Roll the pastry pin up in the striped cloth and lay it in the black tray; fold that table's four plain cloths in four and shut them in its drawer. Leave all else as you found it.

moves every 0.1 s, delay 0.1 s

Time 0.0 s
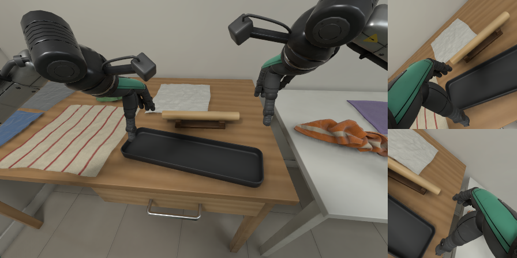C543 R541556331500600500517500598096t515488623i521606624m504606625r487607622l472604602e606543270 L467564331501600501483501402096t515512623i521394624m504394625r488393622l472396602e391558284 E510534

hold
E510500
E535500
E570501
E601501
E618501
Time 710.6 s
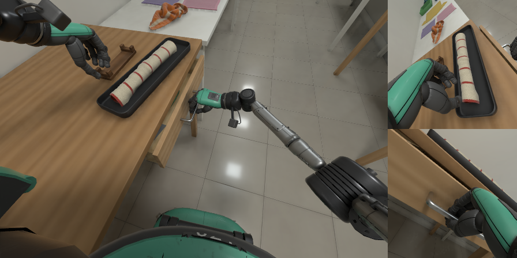C557 R496629356446582518422443526000t515541623i522548623m504547622r488546619l473555609e571585269 L439565342502600508479509403026t515474624i521432625m504433625r487432622l472430609e374519252 E511549

R490494503
R490494503
R490494503
R490494503
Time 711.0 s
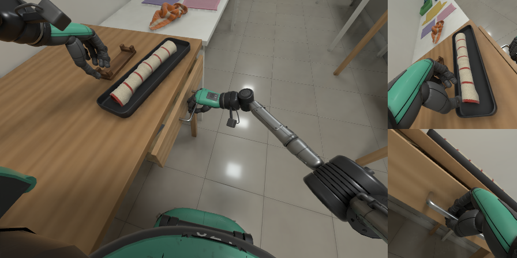C557 R495629357446582518422443526000t515541623i522548623m504547622r488546619l473555609e569585269 L439565342502600508479509403026t515474624i521432625m504433625r487432622l472430609e374519252 E511549

R490494503
R490494503
R490494503
R490494503
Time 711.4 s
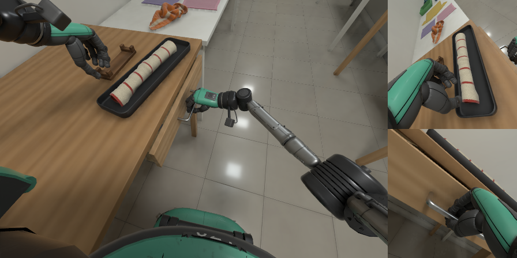C557 R493629357446582518422443526000t515541623i522548623m504547622r488546619l473555609e568585270 L439565342502600508479509403026t515474624i521432625m504433625r487432622l472430609e374519252 E511549

R490494503
R490494503
R490494503
R490494503
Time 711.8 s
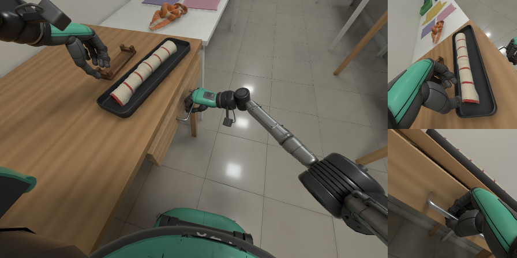C557 R492629358446582518422443526000t515541623i522548623m504547622r488546619l473555609e567584270 L439565342502600508479509403026t515474624i521432625m504433625r487432622l472430609e374519252 E511549

R490494503
R490494503
R490493503
R490493503
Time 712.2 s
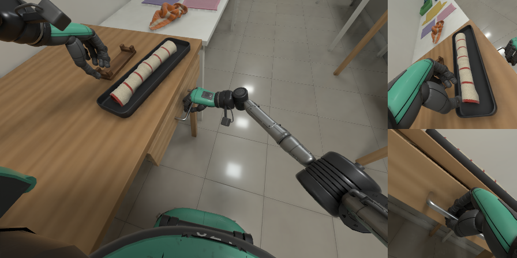C557 R491629358446582518422443526000t515541623i522548623m504547622r488546619l473555609e566584271 L439565342502600508479509403026t515474624i521432625m504433625r487432622l472430609e374519252 E511549

R490494503
R490494503
R490494503
R490494503
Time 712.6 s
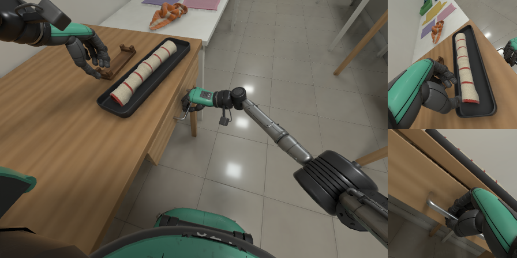C557 R489629359446582518422443526000t515541623i522548623m504547622r488546619l473555609e564584272 L439565342502600508479509403026t515474624i521432625m504433625r487432622l472430609e374519252 E511549

R490494503
R490494503
R490494503
R490494503
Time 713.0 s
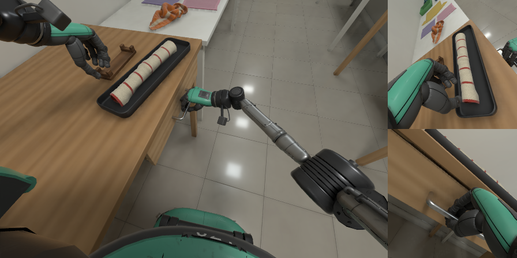C557 R488629359446582518422443526000t515541623i522548623m504547622r488546619l473555609e563583272 L439565342502600508479509403026t515474624i521432625m504433625r487432622l472430609e374519252 E511549

R490494503
R489493503
R488493503
R487493503
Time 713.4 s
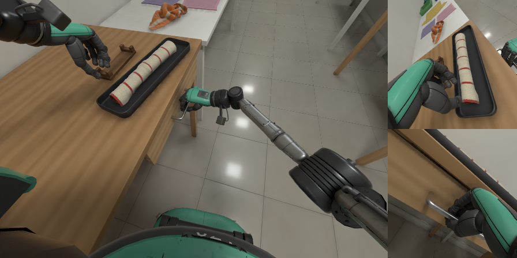C557 R487629360446582518422443526000t515541623i522548623m504547622r488546619l473554609e562583273 L439565342502600508479509403026t515474624i521432625m504433625r487432622l472430609e374520252 E511549

R486493503
R499500500500500500500
hold
Rt504527487
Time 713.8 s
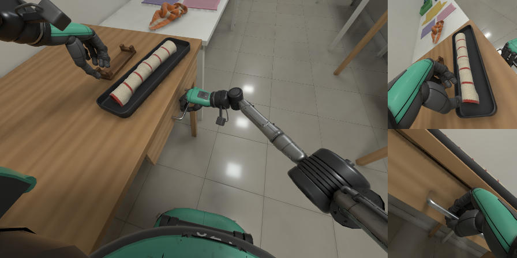C557 R488630359446582518422443527000t515543623i522549624m504548623r488546619l473554609e562584272 L439565342502600508479509403026t515474624i521432625m504433625r487432622l472430609e374519252 E511549

hold
hold
hold
R500499500
hold
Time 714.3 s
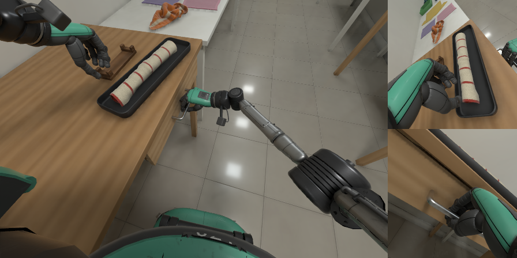C557 R488630359446582518422443526000t515543623i522549624m504548623r488546619l473554609e562584272 L439565342502600508479509403026t515474624i521432625m504433625r487432622l472430609e374519252 E511549

R499499500
Ri497488494
R500500500
hold
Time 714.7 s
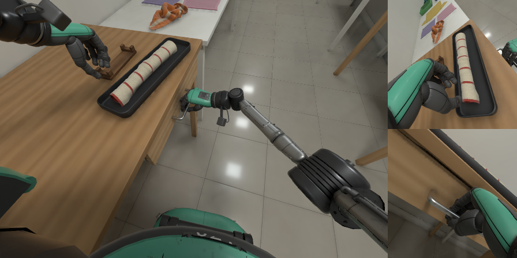C557 R488630360446582518422443526000t514544622i519552624m504549623r488546619l473555609e562584272 L439565342502600508479509403026t515474624i521432625m504433625r487432622l472430609e374519252 E511549

hold
R500499500t505523487i502487494
hold
R500498500t504520488i501489495m500498499r500502501
R498495500t502505496i500500499m499506501r499509502l499503500
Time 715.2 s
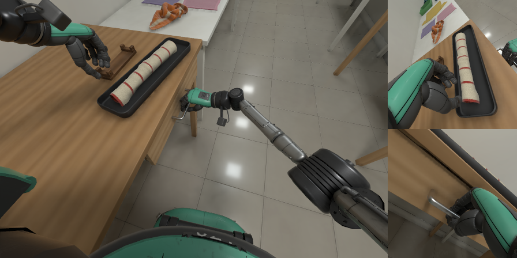C557 R488630359446582518422443526000t514545622i522551624m504549623r488546619l473555609e562583272 L439565342502600508479509403026t515474624i521432625m504433625r487432622l472430609e374519252 E511549

R498494500t500487501i500512502m499515503r499517502l498509501
R498495500t500481502i502517502m499513502r500513501l500509500
Rt500481503i500514502m500512502r500510500l500507500
Rt500490501m500509501r500506500l501506500
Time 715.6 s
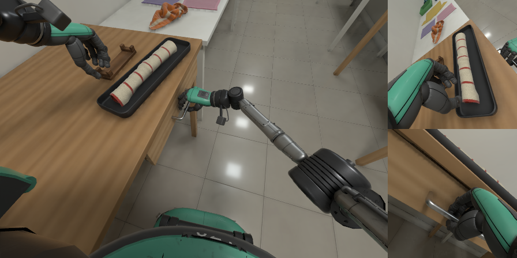C557 R487629360446582518422443526016t514531623i522564626m503559624r488561621l472563609e563583272 L439565342502600508479509403026t515474624i521432625m504433625r487432622l472430609e374520252 E511549

Rt500498501i499501500m500510502
Rm500510502l500503500
Rt500502500m501510502
R499498499t500502500i500499499m501510502
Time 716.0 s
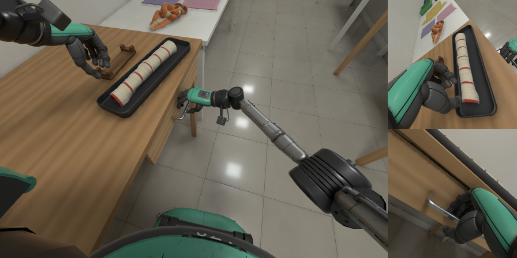C557 R488629360446582518422443527024t514526624i521567626m504562624r488566621l473568609e563583272 L439565342502600508479509403026t515474624i521432625m504433625r487432622l472430609e374519252 E511549

Rm501511502
R498498499i500499500m500510503
R498498499t501501500m500510503
R498498499
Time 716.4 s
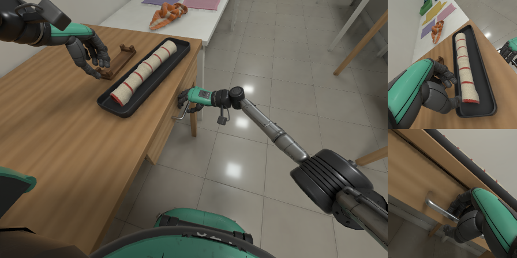C557 R488628360446582518422443527023t515527624i521566626m505564625r488566621l473568609e563584272 L439565342502600508479509403026t515474624i521432625m504433625r487432622l472430609e374519252 E511549

R498498499m500510503
R498498499
hold
Rm499509502
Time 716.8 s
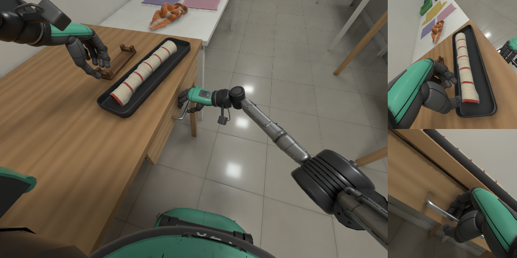C557 R489628359446582518422443527023t515528624i521566626m504566626r488566621l473568609e564584272 L439565342502600508479509403026t515474624i521432625m504433625r487432622l472430609e374519252 E511549

hold
Rm499509501
hold
R498498500t500496501i500504500m499513501r500504500l500504500
R499497499t500496500m499514501
R500496499m499514501
R500495499m500513502
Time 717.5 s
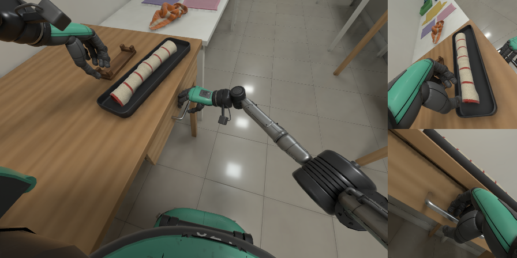C557 R489627359446582518422443527031t515524624i521570626m504570625r487570621l473572609e565584271 L439565342502600508479509403026t515474624i521432625m504433625r487432622l472430609e374519252 E511549

R500494499r500501500
R500494499
R501494498m500508501
R501494498m500506501
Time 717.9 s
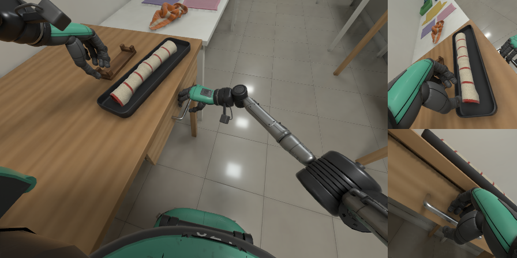C557 R490625359446582518422443527034t515524624i521570626m504575626r487571622l473572609e567584271 L439565342502600508479509403026t515474624i521432625m504433625r487432622l472430609e374519252 E511549

R502495498m500504501
R503495499m500502500
R503495499m500499500
R503495499m500494499
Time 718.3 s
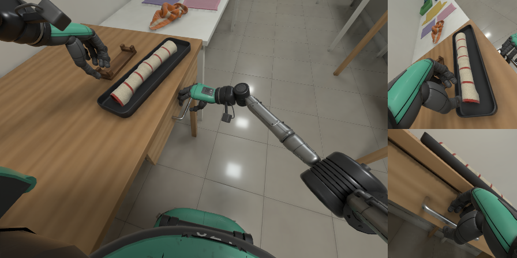C557 R491623358446582518422443526035t515524624i521570626m504578626r487571622l473572609e569584270 L439565342502600508479509403026t515474624i521432625m504433625r487432622l472430609e374519252 E511549

R504496499m500493499
R504495499m500494499
R504495499
R503495499
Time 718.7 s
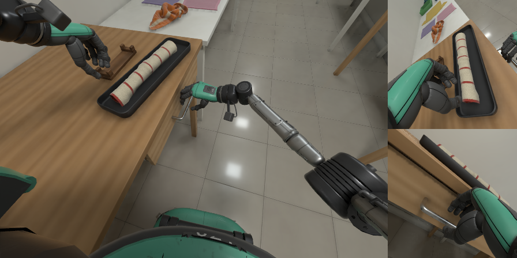C557 R493621358446582518422443526032t515524624i521570626m504571625r487571622l473572609e571584270 L439565342502600508479509403026t515474624i521432625m504433625r487432622l472430609e374519252 E511549

R503495499
R503495499
R503495499
R503495499
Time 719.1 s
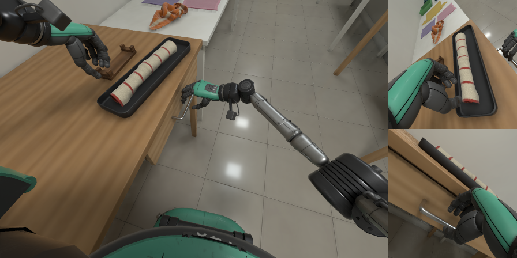C557 R494619357446582518422443526032t515524624i521570626m504570625r487571622l473572609e573584269 L439565342502600508479509403026t515474624i521432625m504433625r487432622l472430609e374519252 E511549

R503495499
R503496499
hold
hold
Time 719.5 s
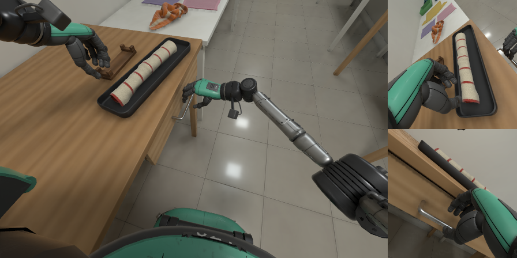C557 R495618357446582518422443526032t515524624i521570626m504570625r487571622l473572609e574583269 L439565342502600508479509403026t515474624i521432625m504433625r487432622l472430609e374519252 E511549

R500499499t500499501i500501500m500501500r500501500l500501500 Lt500501500m500499500r500499500l500499500
R502498498t500493501i500506500m500506500r500506500l500507500 L501498499t500506500i500494500m500494500r500494500l500493500
R504496498500500499500t500488500i500512500m500512500r500512500l500512500 L502497499t500512500i500488500m500488500r500488500l501490500
R507493497500500498500t500484500i500516500m500516500r500515500l500516499 L503495498t500516500i500484500m500484500r500484500l500485500
